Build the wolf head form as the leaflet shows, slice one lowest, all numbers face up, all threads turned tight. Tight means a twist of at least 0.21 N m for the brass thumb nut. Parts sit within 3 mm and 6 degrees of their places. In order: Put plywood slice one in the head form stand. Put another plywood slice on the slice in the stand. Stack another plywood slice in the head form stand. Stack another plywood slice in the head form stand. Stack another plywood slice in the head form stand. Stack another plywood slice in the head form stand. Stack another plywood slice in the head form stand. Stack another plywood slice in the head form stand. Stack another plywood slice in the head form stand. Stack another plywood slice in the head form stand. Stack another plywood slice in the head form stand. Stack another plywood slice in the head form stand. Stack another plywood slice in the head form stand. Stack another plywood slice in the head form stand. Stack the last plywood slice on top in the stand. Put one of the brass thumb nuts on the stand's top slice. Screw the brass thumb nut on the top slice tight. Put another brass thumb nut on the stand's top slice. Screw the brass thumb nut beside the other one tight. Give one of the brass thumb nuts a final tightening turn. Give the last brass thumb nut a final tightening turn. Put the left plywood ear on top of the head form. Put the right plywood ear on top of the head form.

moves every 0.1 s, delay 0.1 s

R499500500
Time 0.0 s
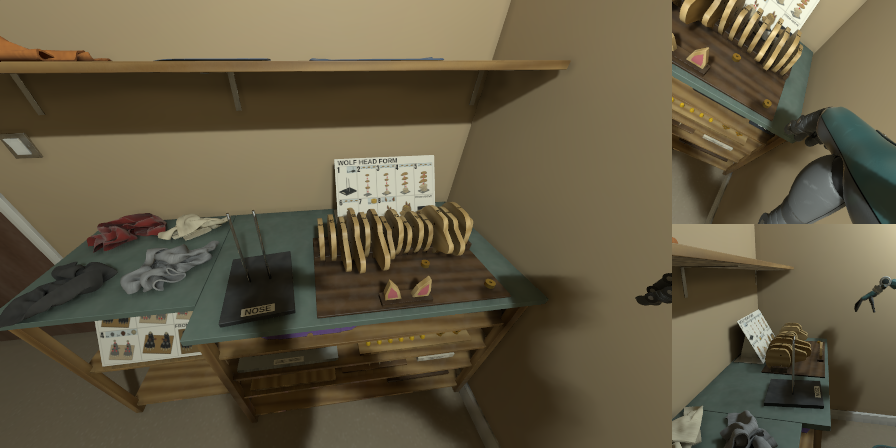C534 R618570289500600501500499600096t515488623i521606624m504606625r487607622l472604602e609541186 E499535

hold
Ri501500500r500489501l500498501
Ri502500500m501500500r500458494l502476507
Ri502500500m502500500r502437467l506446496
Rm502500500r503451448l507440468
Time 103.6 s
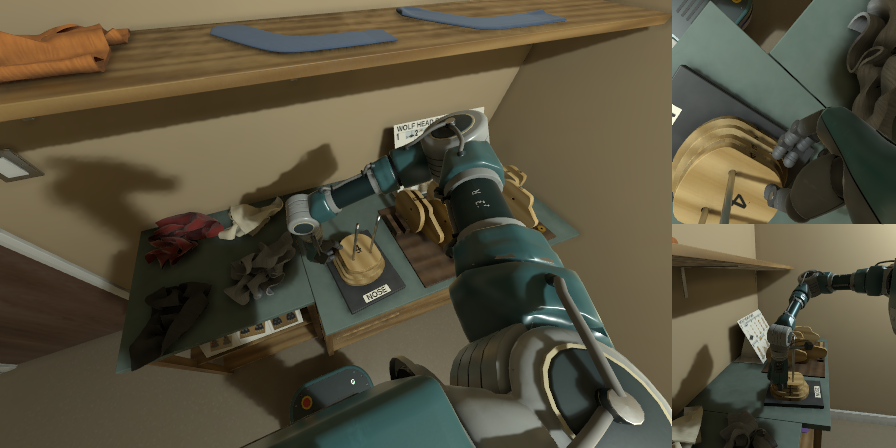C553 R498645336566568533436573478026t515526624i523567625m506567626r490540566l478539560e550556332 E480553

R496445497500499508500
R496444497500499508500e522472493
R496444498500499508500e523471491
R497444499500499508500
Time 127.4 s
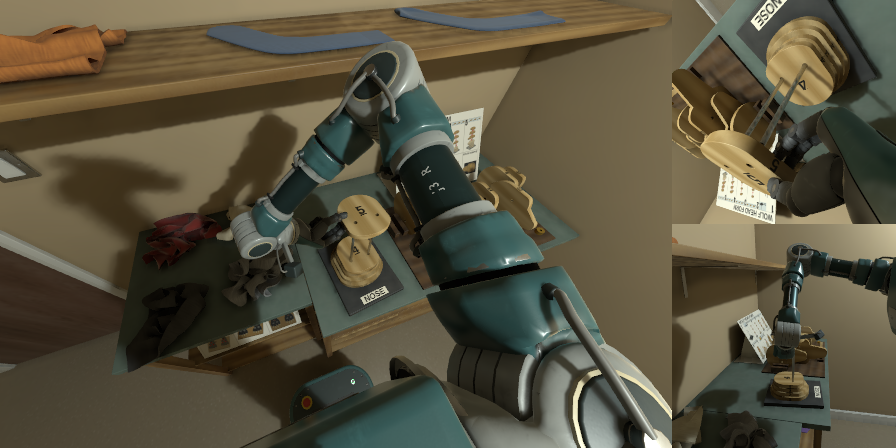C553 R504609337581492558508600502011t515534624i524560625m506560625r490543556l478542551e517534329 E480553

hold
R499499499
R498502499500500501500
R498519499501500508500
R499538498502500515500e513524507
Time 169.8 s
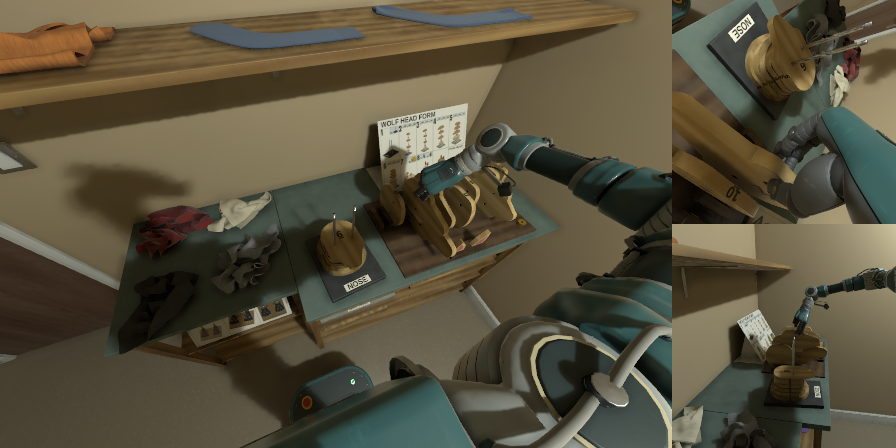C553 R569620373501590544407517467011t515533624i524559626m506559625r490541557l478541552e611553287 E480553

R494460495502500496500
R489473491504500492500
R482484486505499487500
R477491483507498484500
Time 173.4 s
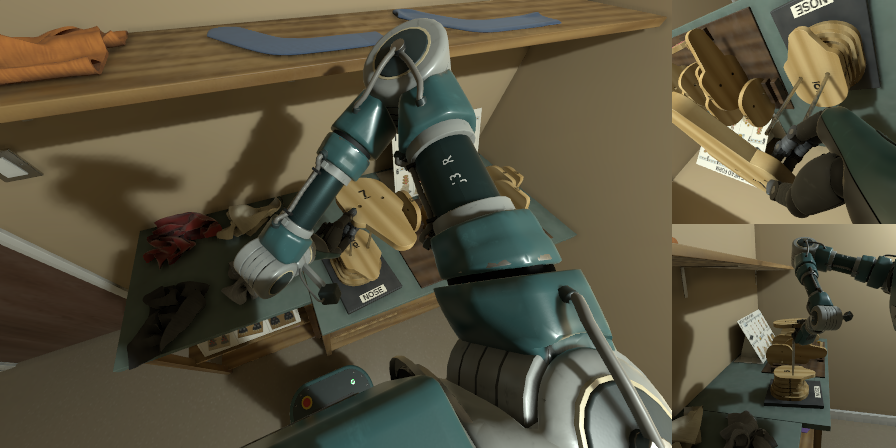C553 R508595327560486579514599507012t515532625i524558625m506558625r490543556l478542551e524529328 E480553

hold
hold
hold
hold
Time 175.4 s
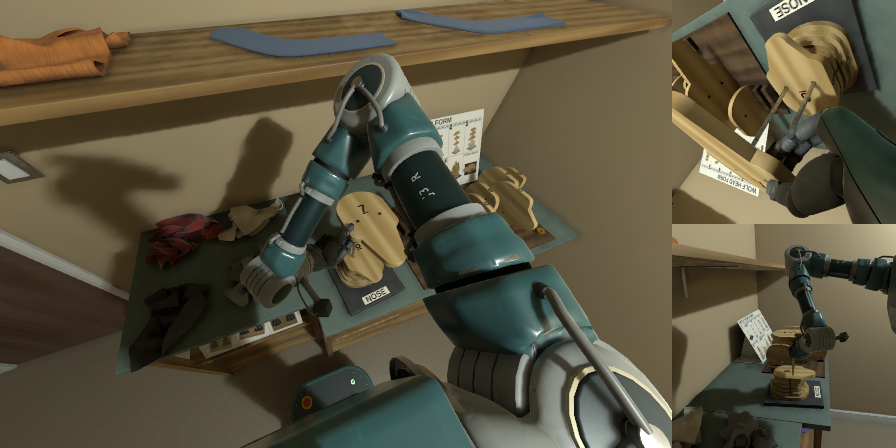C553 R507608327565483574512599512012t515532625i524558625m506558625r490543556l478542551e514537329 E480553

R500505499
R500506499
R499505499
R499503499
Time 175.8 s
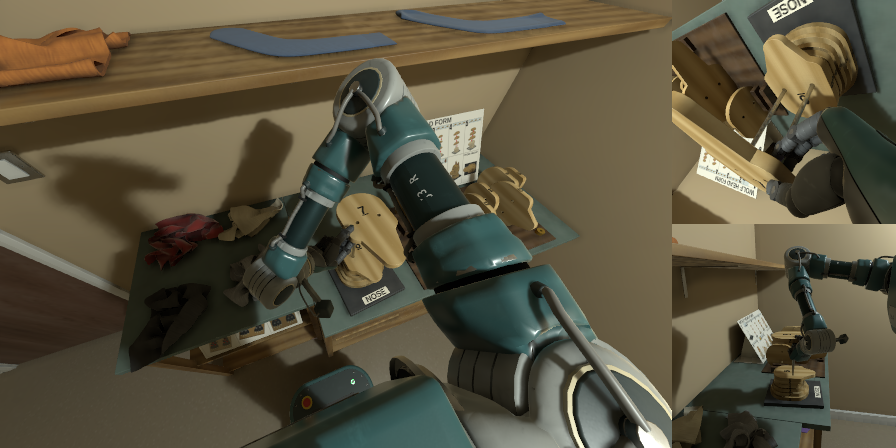C553 R507610327564483575512599512012t515532625i524558625m506558625r490543556l478542551e513538329 E480553

hold
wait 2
R500499498
R500503497500500500500
R499519497496500505500
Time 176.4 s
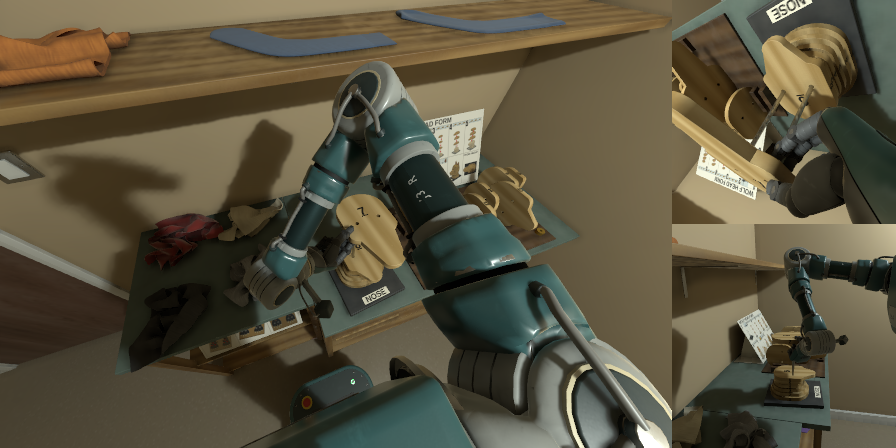C553 R507611327564483575512599512012t515532625i524558625m506558625r490543556l478542551e513539329 E480553

R498537498491500511500
R499546499488500514500e526526509
R499548498488500515500e532532509
R499547498488500515500
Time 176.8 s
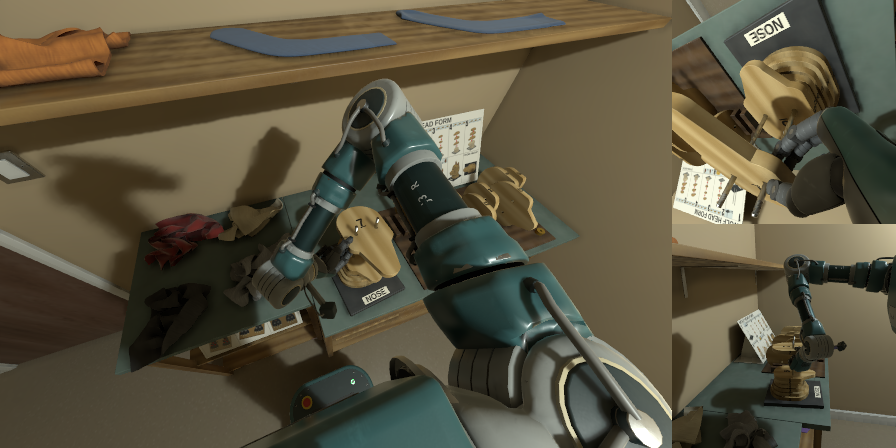C553 R507625327566500575499600501011t515532624i524558625m507558625r490543556l478542551e518546331 E480553

R499543498488500514500e532524504
R499527498490499511500e532519502
R499510498493499509500t503515495i498492497m499492496e528509501
R498500497494500507500t501505499i499497499m500497499
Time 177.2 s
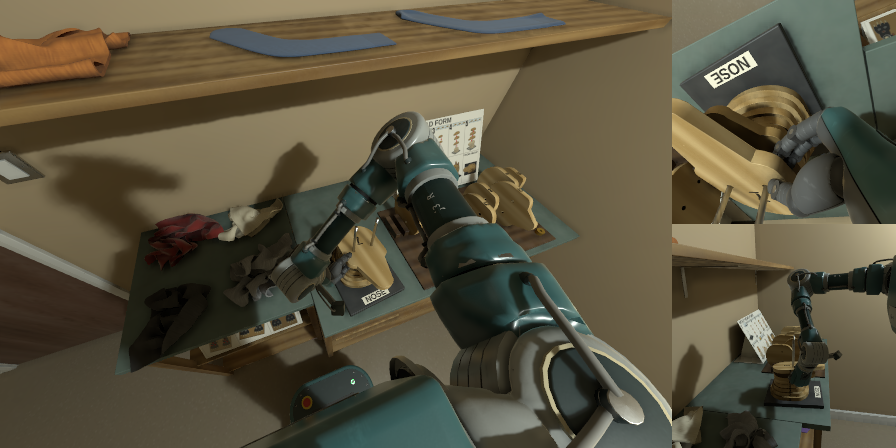C553 R507642326564523573481597486011t514533624i524558625m507559626r490543556l478542551e531558333 E480553

R498499497495500505500t500499500i500501500m500500499
R497499497495500504500t500499500m500501500
R497499497495500504500t500498500i500501500
R498499497495500504500t500498500i500502500m500502500
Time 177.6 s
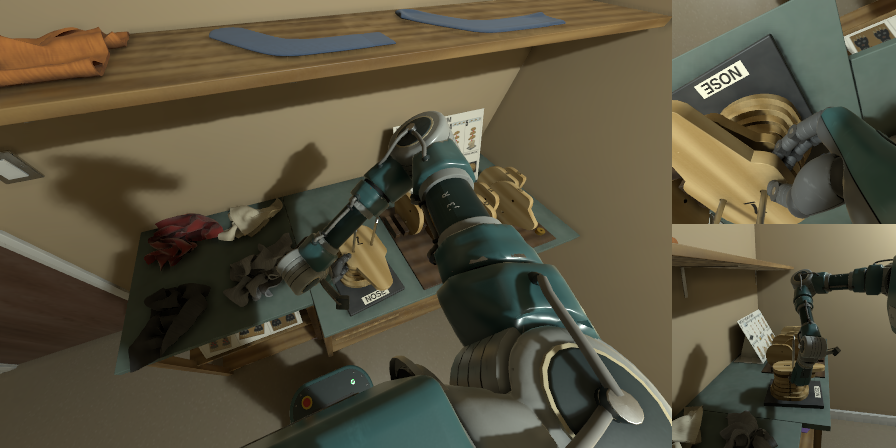C553 R506643326561534571472594479014t514531625i524560626m507561626r490543556l478542551e537557333 E480553

R499499497495500504500t500497500i500503500m500503500
R498499497495500504500
R498500498495500504500t501500500
R498502498495500504500i500500499
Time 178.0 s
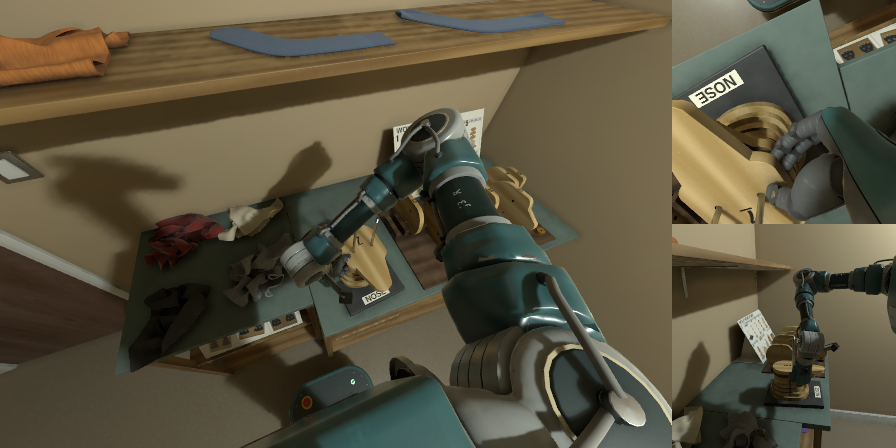C553 R505644325558544568466589471021t514528625i525564626m507564626r490543556l478542551e542555333 E480553

R498503498496500505500t500501500i500499499
R498504497496500505500
R498504497495500504500
R498503498495500504500
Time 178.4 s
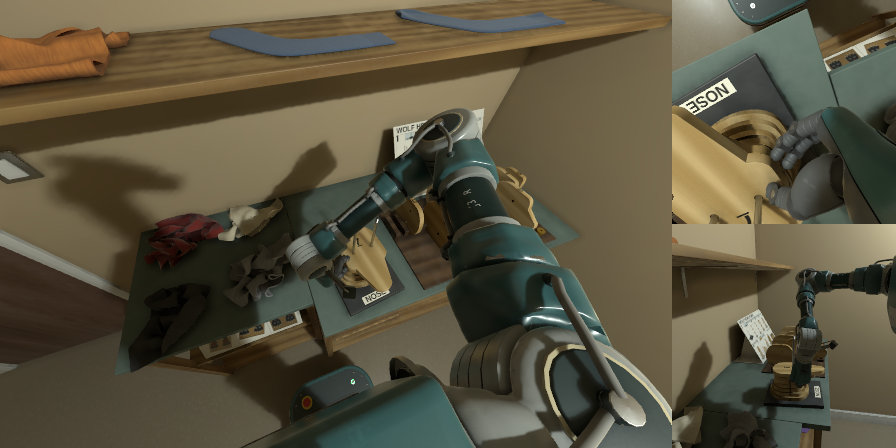C553 R504645324555553565460585465021t514529625i525564625m507564626r490543556l478542551e547555332 E480553

R498502498495500504500t501501500i499500500m500498499r500497510l501497509
R499500498495500504500t501502500i499499500m500499499r500498507l501498506
R499498499496500504500
R500497499497500502500r500500502l500500502
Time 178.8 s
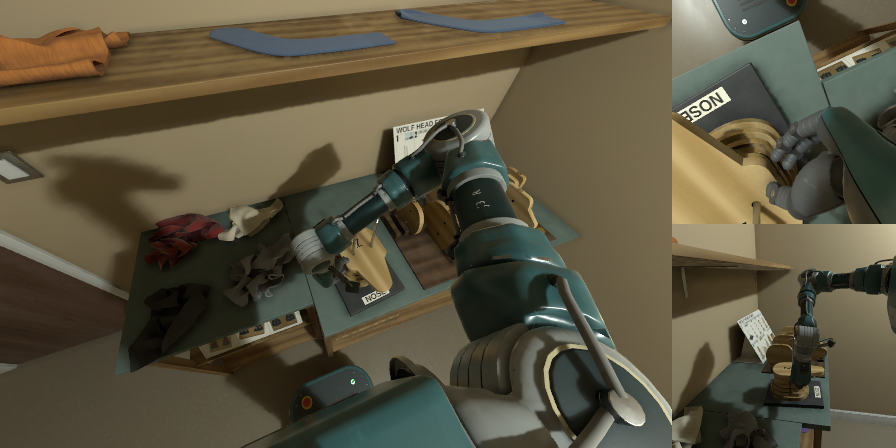C553 R504647324551561560455579458019t514530625i524563625m507563625r490540563l479539557e552555332 E480553

R500499498499500501500
R499500499r500500502
Rl500500501
Rr500500501
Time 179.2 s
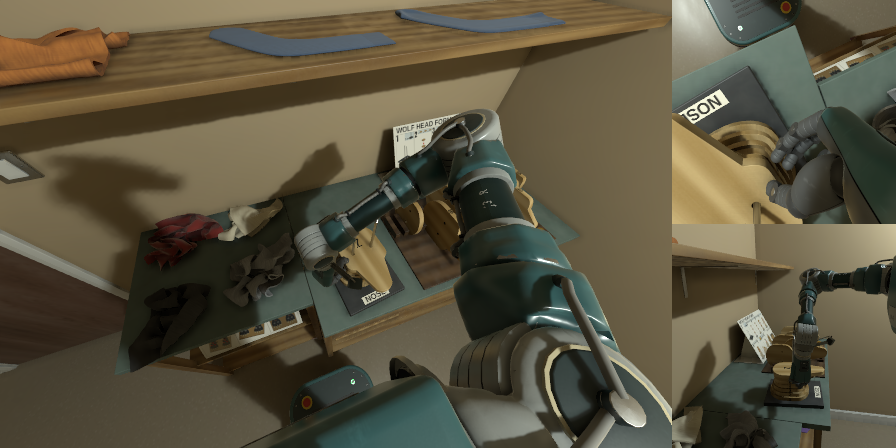C553 R504646324550563559453577457017t515531625i524562625m507563625r490540565l479539559e554555331 E480553

hold
hold
R501500499
hold
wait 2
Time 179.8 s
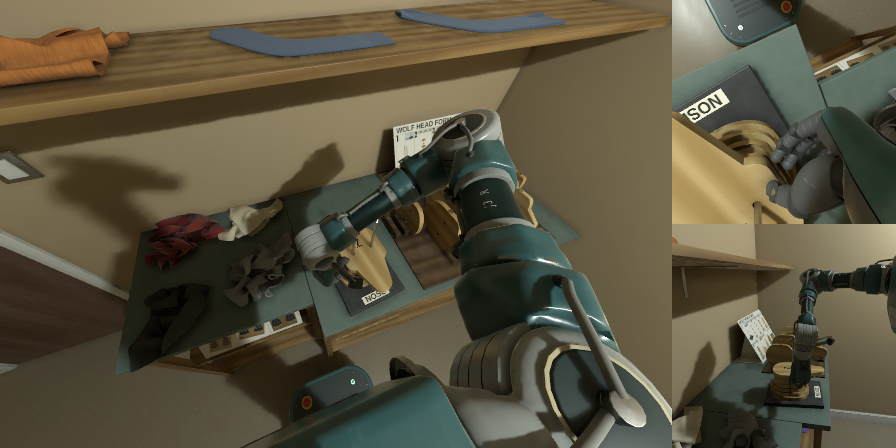C553 R504646324550563559453577457017t515530625i524562625m507563625r490540566l478539559e554555331 E480553

R494490496t500496500i500505500m500504500
R490479494
R490468494499501504500
R492459496497502508500
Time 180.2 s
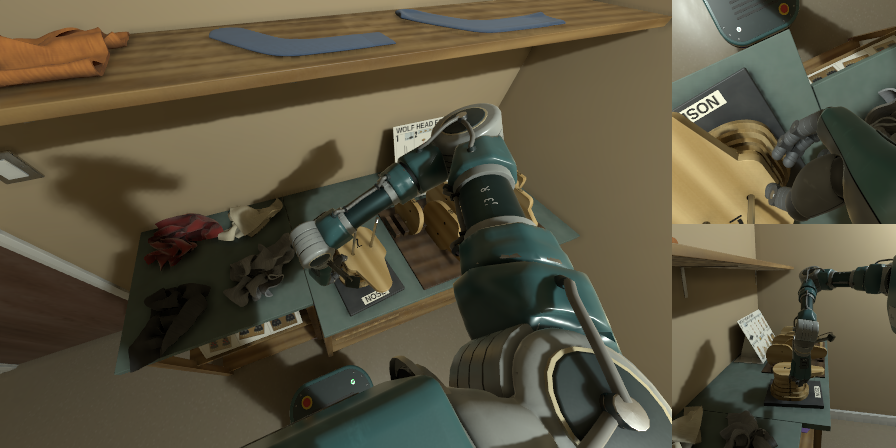C553 R502642323550563559453577457023t515528625i524566625m507566625r490540566l478539559e553553331 E480553

R495451497497503511500e531471491
R496447498497503512500e536471488
R496445499496503513500e537475483
R498446501496503514500e541480479
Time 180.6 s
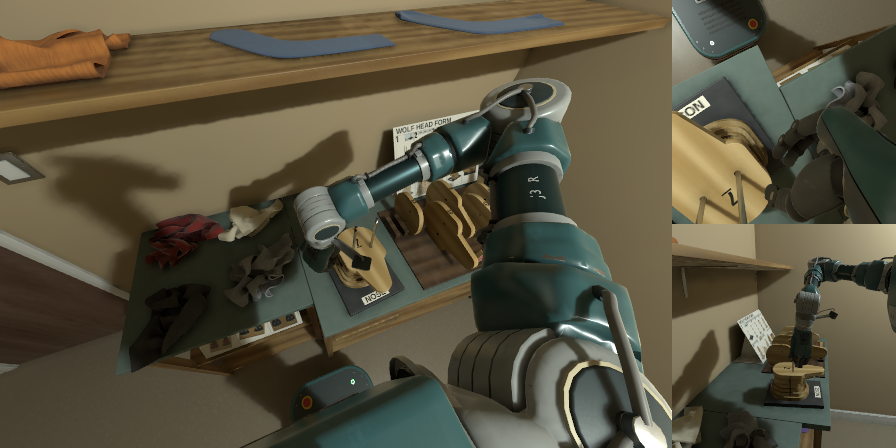C553 R499620322540574554439565455026t515527625i524567625m507567625r490540566l478539559e564543328 E480553

R507451507496504515500
R518459515495504515500
R531473524495504516500
R539484531495504516500
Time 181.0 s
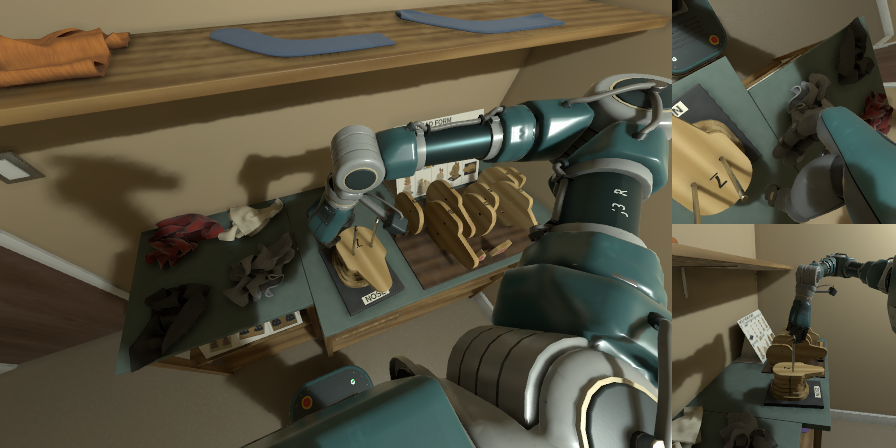C553 R504601326524585547424546455026t515527625i524567625m507567625r490540566l478539559e585537316 E480553

R543492533496503514500
R542494533496503514500
R542496533496503514500
R542497534496503514500
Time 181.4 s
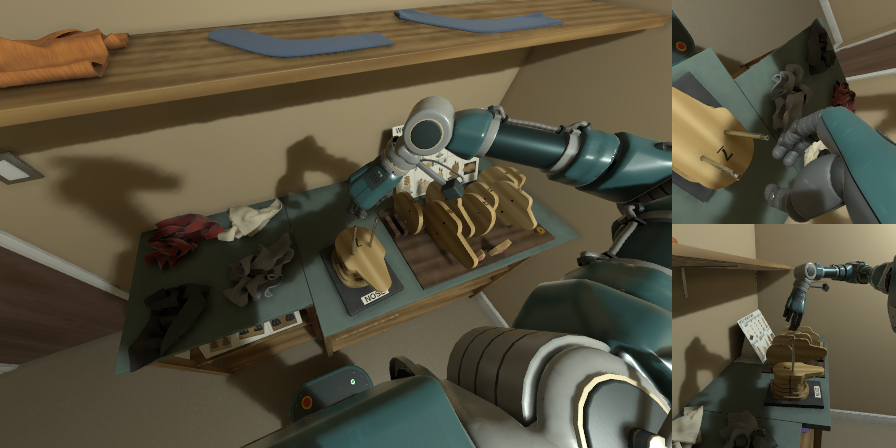C553 R519598339508591541414528456026t515527625i524567625m507567625r490540566l478539559e605546297 E480553

R541504534496503514500
R539512534496503514500t500498500i500502500m500502500
R533524533497503514500t500496500i500504500m500504500
R527533531497503513500
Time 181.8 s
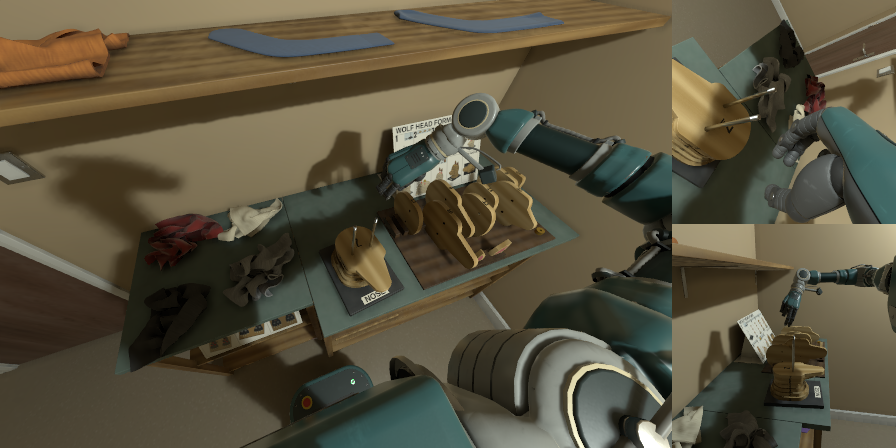C553 R538601355488593534409503460028t515526625i524569625m507568625r490540566l478539559e611550287 E480553

R523539529497503512500
R521541527497503512500
R519540526497503512500e485505525
R518537524498502511500
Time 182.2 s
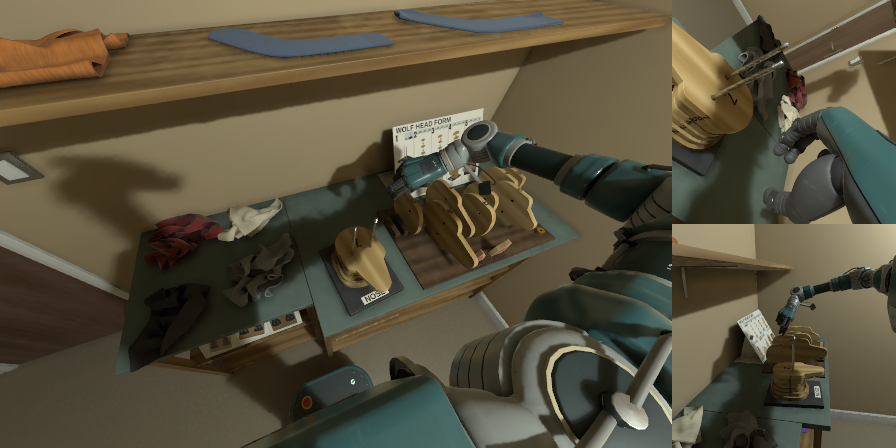C553 R546615367473591531408485464033t514523625i524571625m507571625r490540566l478539559e609552291 E480553

R514530520499502509500
R510523513499502506500e486519518
R505512506500501503500
hold
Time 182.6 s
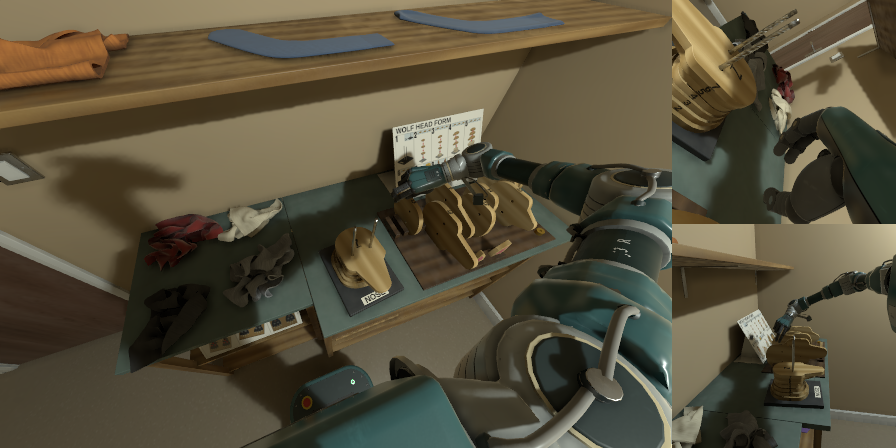C553 R553630376461588529410471467034t514523625i524571625m507571625r490540566l478539559e602557301 E480553

R499498499500500500500
hold
hold
hold
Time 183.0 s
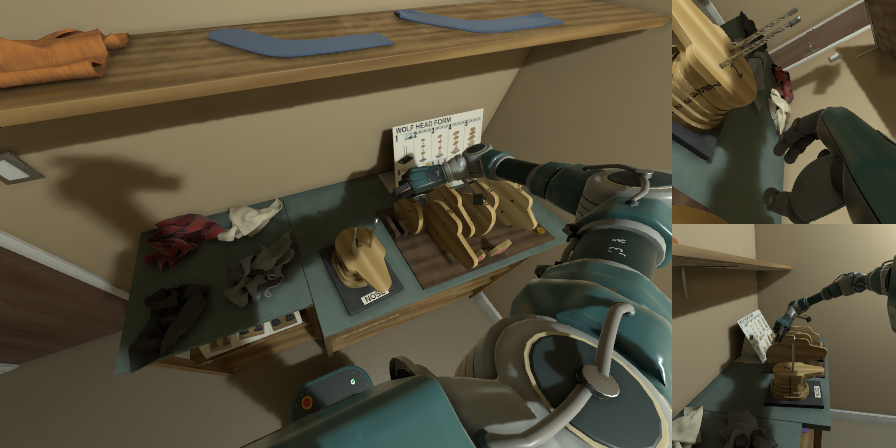C553 R553630376461588528410471467034t514523625i524571625m507571625r490540566l478539559e601559302 E480553

hold
hold
R499498498
hold
R499499498
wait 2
B500499500
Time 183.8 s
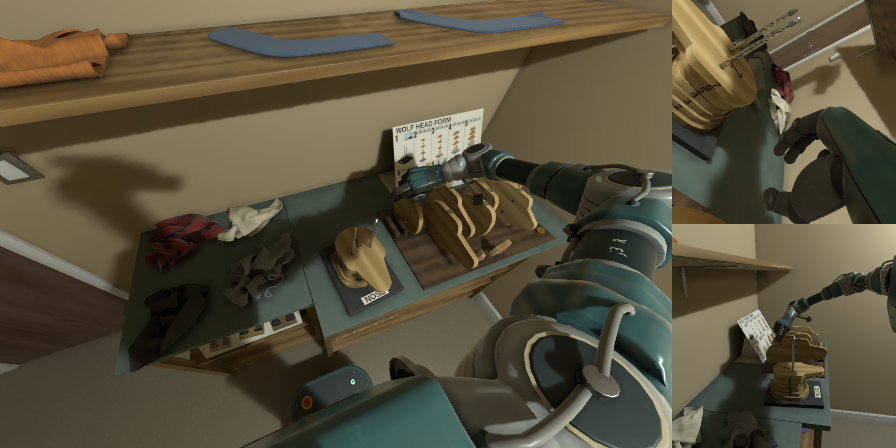C553 R553630376461588528410471467034t514523625i524571625m507571625r490540566l478539559e601559301 E480553

B500496500
B500491500
B500486500
B500482500
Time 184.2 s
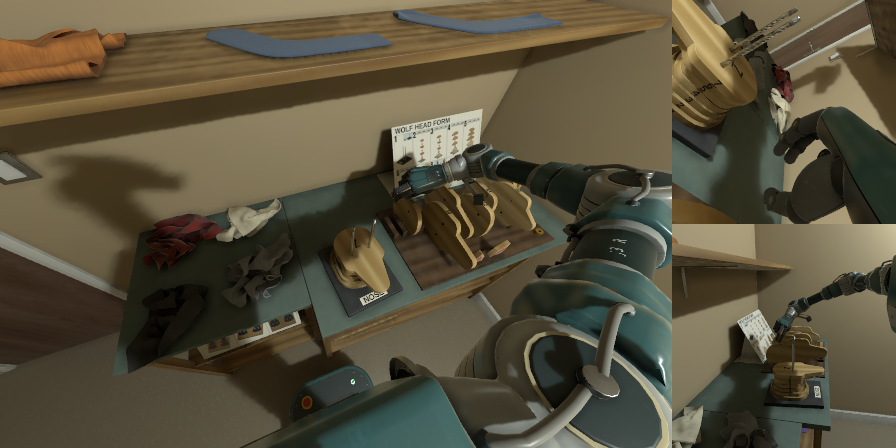C553 R554630376461588528410471467034t514523625i524571625m507571625r490540566l478539559e601559301 E480553

B500478500
B500474500
B500471500
B500467499
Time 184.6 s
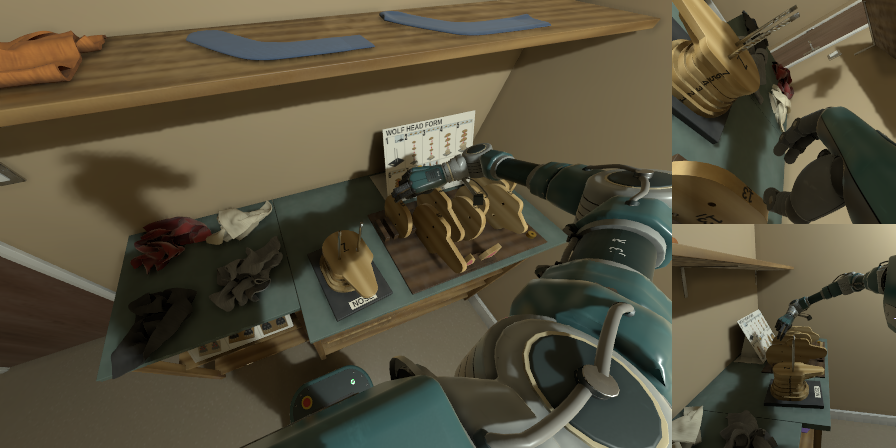C553 R553630376461588528410471467034t514523625i524571625m507571625r490540566l478539559e600559301 E480553

B500464499
B500461500
B500458500
B499456500
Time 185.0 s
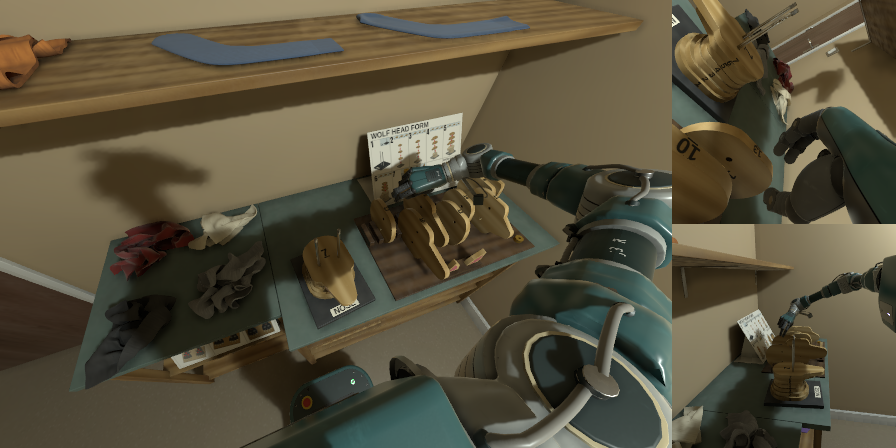C553 R553630376461588528410471467034t514523625i524571625m507571625r490540566l478539559e599559301 E480553

B499455499
B500453499
B500452499
B500452500
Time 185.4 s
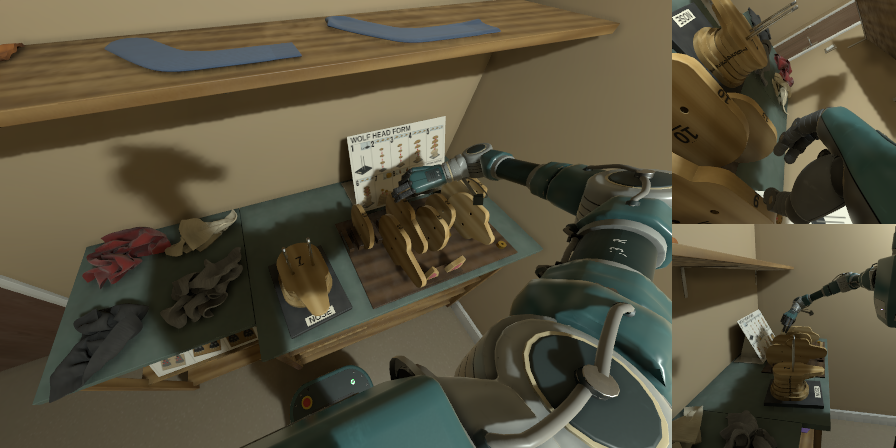C553 R553630376461588528410471467034t514523625i524571625m507571625r490540566l478539559e599559301 E480553

B500452500
B500452500
B500453500
B500454500
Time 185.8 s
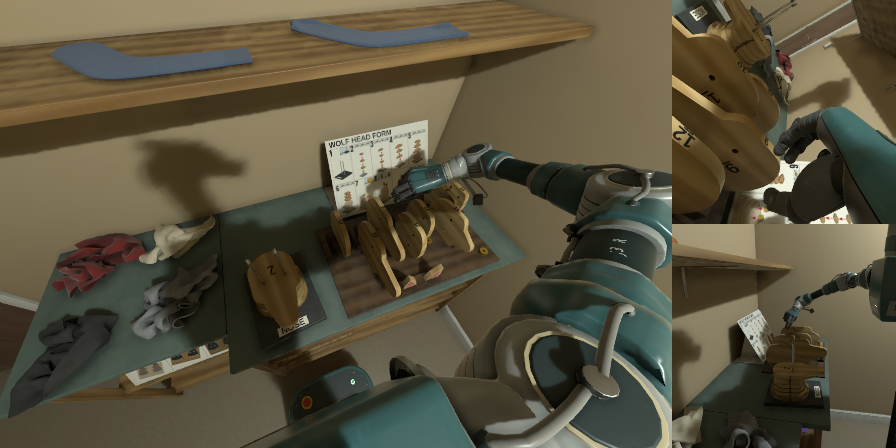C553 R553630376461588528410471467034t514523625i524571625m507571625r490540566l478539559e599559300 E480553

B500455499
B500457499
B500460500
B500463500
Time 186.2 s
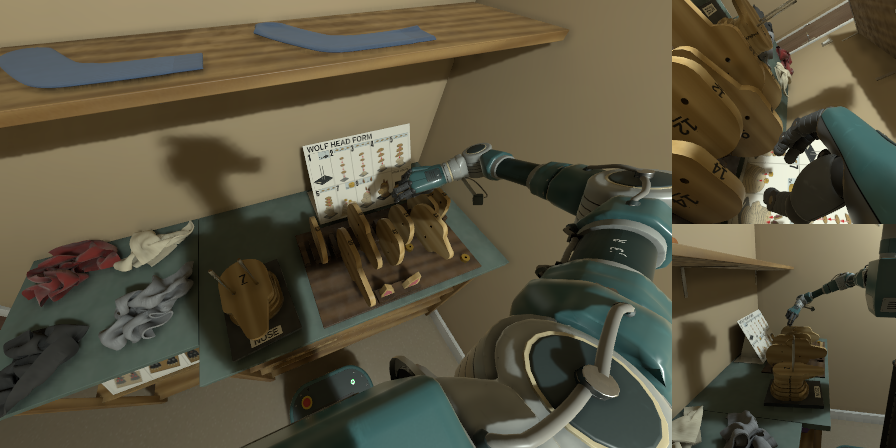C553 R553630376461588528410471467034t514523625i524571625m507571625r490540566l478539559e601558301 E480553

B500466500
B500470500
B500474500
B500477499
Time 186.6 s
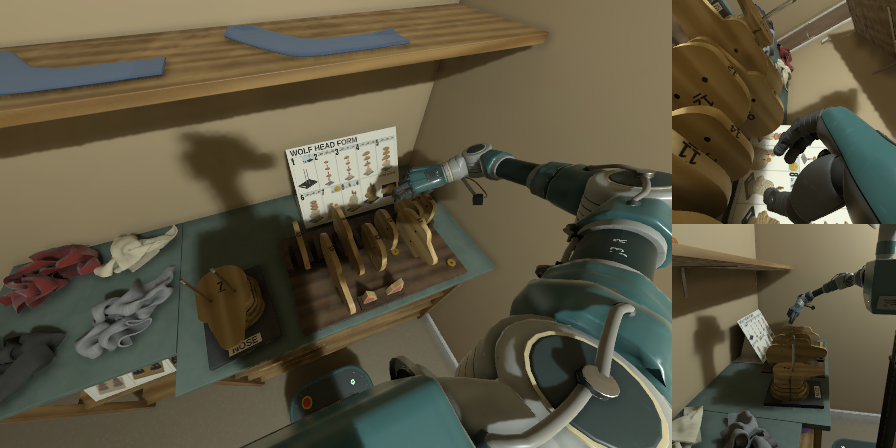C553 R553630376461588528410471467034t514523625i524571625m507571625r490540566l478539559e600558301 E480553

B500481499
B500485500
B500490500
B500495500
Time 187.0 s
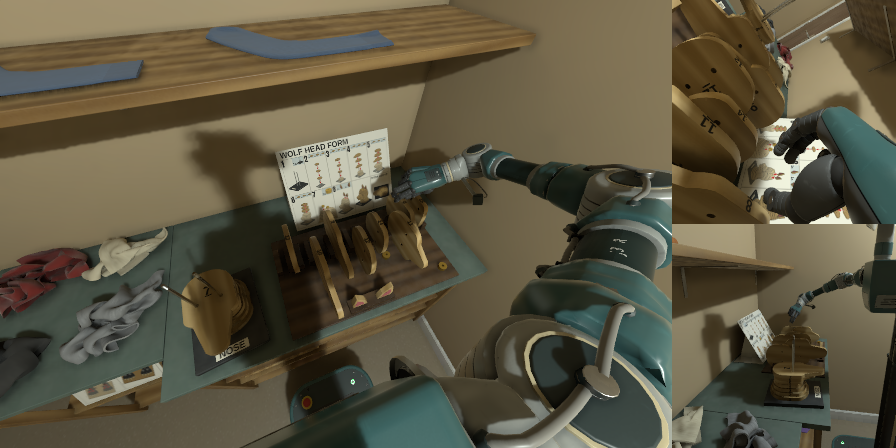C553 R553630376461588528410471467034t514523625i524571625m507571625r490540566l478539559e600558301 E480553

hold
hold
hold
hold
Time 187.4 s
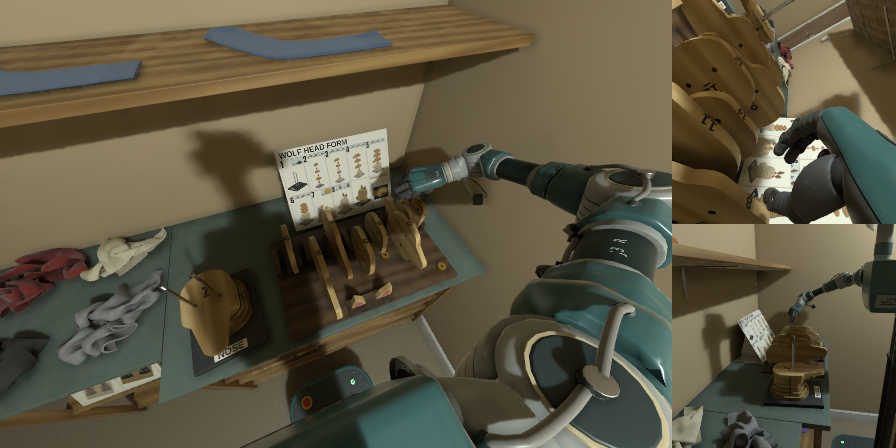C553 R553630376461588528410471467034t514523625i524571625m507571625r490540566l478539559e602558301 E480553

R508501503
R514503506
R514508505501499500500
R509511503
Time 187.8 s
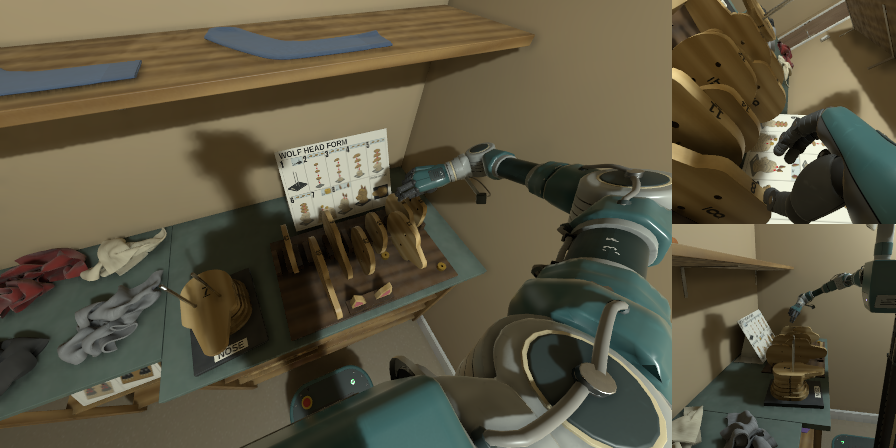C553 R556631378461588528410471467034t514523625i524571625m507571625r490540566l478539559e600559303 E480553

R504515501
R501518499
R499519498
R499517498t501505500i500498500m500497500
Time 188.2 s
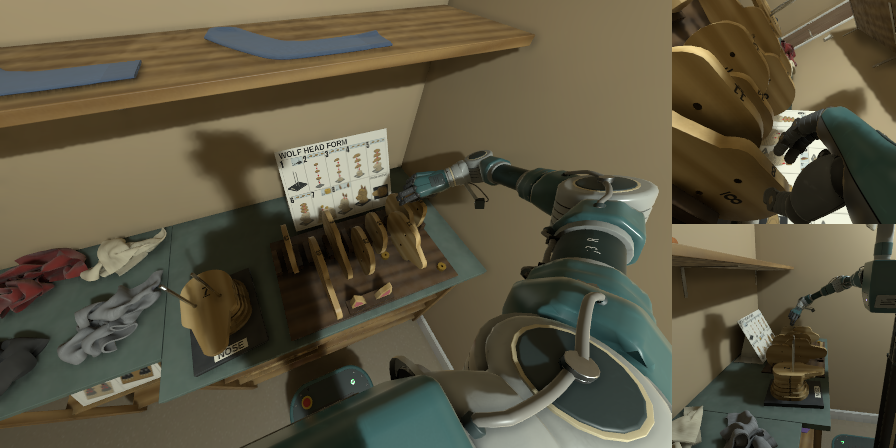C553 R559638379461587529411471466034t514523625i524571625m507571625r490540566l478539559e597564305 E480553

R499511498t501507500i500496500m500495500
R498504498m500495500e497510500
R498500498t500505500i500496500m500495500e499509499
R498501497t500504500i500496500m500495500
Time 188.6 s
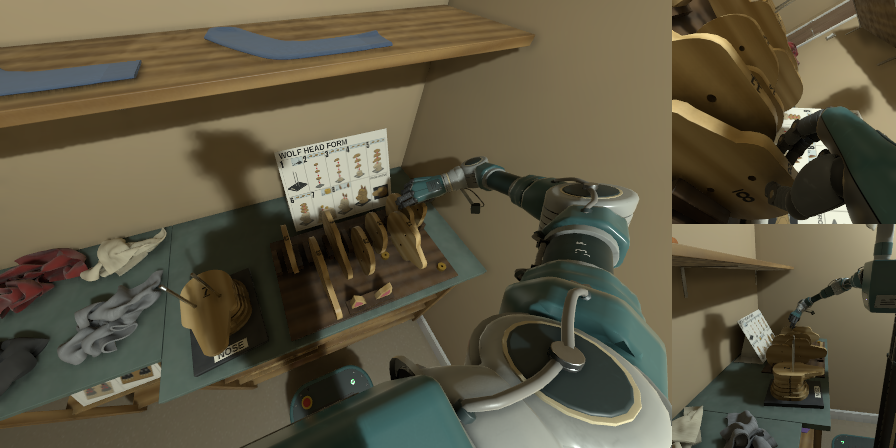C553 R559643379461587529410471466023t515529625i524568625m507566625r490540566l478539559e596568305 E480553

R497500498t500504500i500496500m500495500
R497500498t500505500i500496500m500495500
Rt499500500i500496501m499500500
Ri500496500
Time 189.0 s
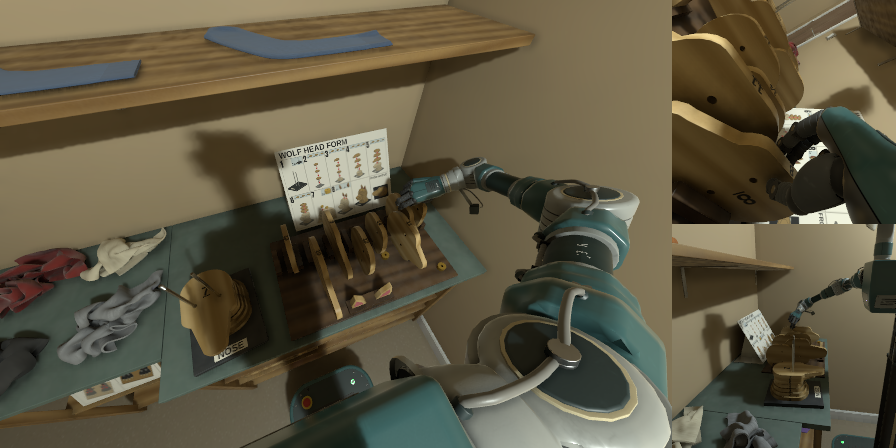C553 R558643379461587529410471466016t515532625i524563625m507562626r490540566l478539559e596569305 E480553

Rt500499499i500494500m500500499
hold
Rt501510498i499496499m500496499r500500499
Rt502519495i498494497m499492497r500500497l501500497
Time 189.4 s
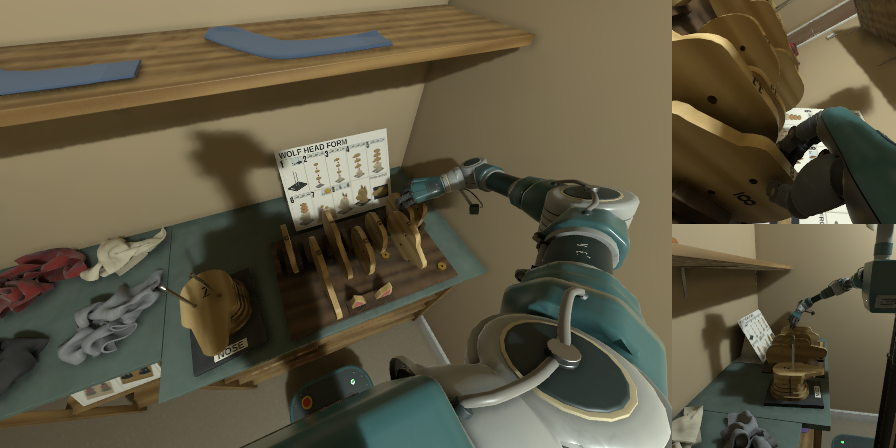C553 R558643379461587529410471466015t515530624i524559626m506562625r490540566l478539559e596569305 E480553

Rt502523492i498491496m499491496
R499499498m500491496r500500497
Rt502520493i498489496m500490496r500500497l501500498
Rl501500498
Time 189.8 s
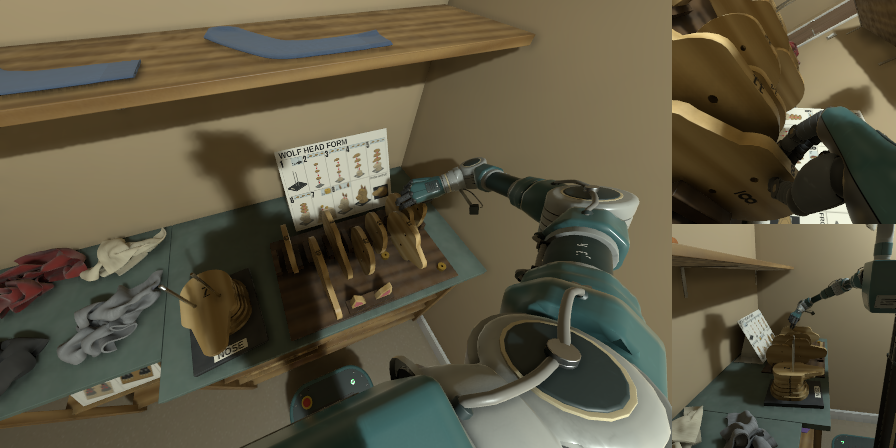C553 R558643379461587529410471466011t514534624i524560626m507562625r490540562l479539556e596569305 E480553

Rr500500497l500500498
R499497498t503520493r500500497l500500498
R499488498e502502497
R499479498r499501498l500501498e506498492
R499474497503501496500e512492490
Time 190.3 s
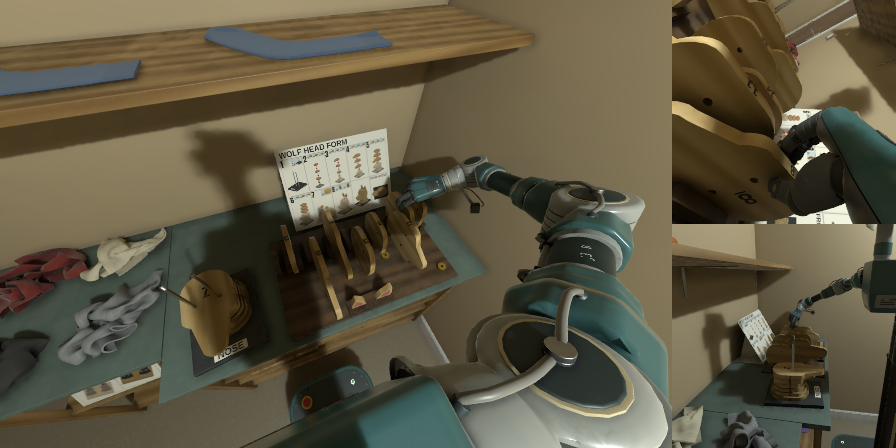C553 R558641378461587529410471466011t514534624i523560626m506561625r491540559l479539553e597569304 E480553

R498471497506501493500e516487485
R498465497506501492500r500501499l500501499e515483486
R498458498505501492500
R498451499
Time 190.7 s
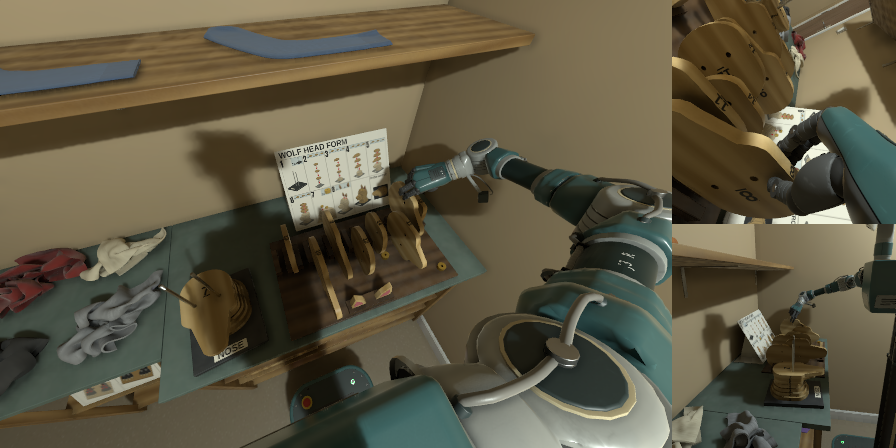C553 R558627378470589536408483466011t515534624i523559626m506561625r490541557l478541552e604563297 E480553

R499447499501500498500t502520493r500501499l500501499
R499450498
R497457497501500498500
R492472493503500494500
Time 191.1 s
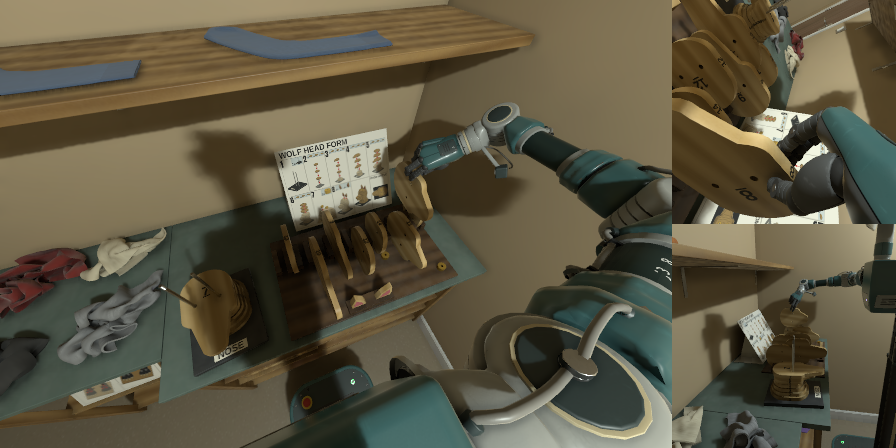C553 R558607378474589537407487466011t515534624i523559626m506560625r490542556l478542551e607557293 E480553

R487485489504500489500
R482491485505500485500
R480492484506500483500
R479494483507499483500
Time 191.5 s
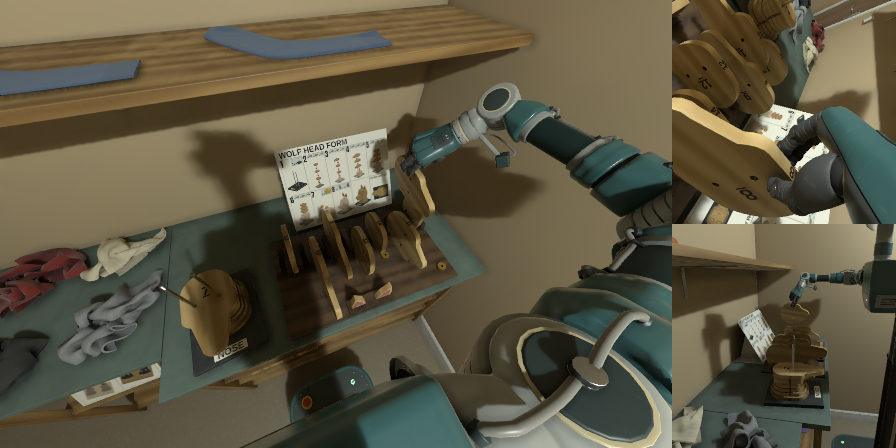C553 R552600374490590543406506466011t515534624i523559625m506560625r490542556l478542551e609554290 E480553

R480495483507499483500
R480495483506500482500
R479494483506500482500
R479494483507500482500
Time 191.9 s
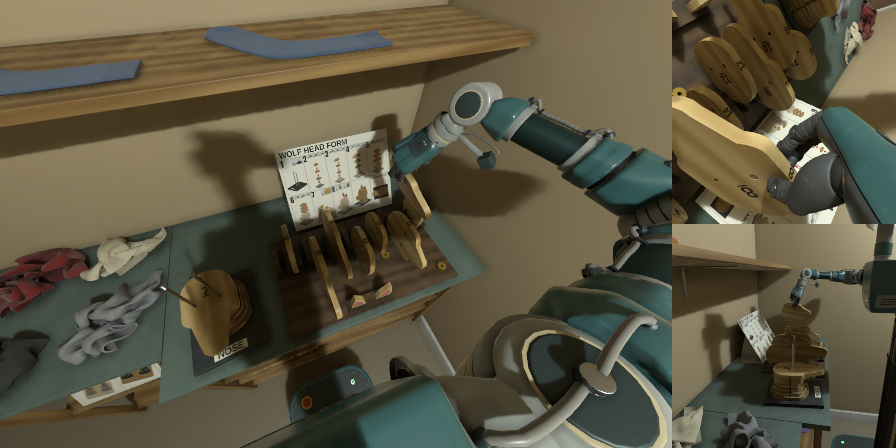C553 R545598368513585551412533467011t516534624i523559626m506560625r490542556l478542551e609553291 E480553

R479495483507500482500t500520493r500501500
R480496483507500482500e489497518
R480495483507500482500e484499521
R480495483507500482500e481501524
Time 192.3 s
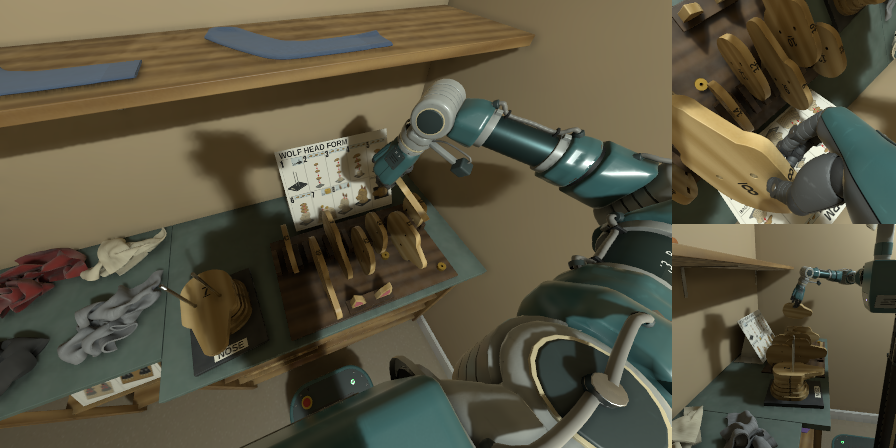C553 R537596362534573560424558472011t516534624i523559626m506559625r490543556l478542551e605553297 E480553

R479497483506500482500e477502527
R478497482506500482500e473498529
R476498480507500482500e469498530
R475499479507500482500e464500531
